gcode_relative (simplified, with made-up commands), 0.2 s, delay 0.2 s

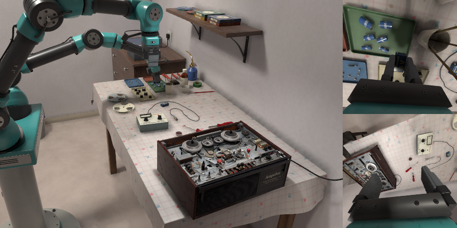R 662 -224 429, 0 0 -100, 0 100 0, 94. L 848 419 85, 21 2 -98, 10 -100 0, 25. Camera 390 -1438 825, 26 85 -46, 96 -28 2

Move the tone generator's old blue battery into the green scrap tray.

T2 G91 G1 X6.6 Y1.0 Z-21.8 A0.0 B0.0 C0.4 S0.0
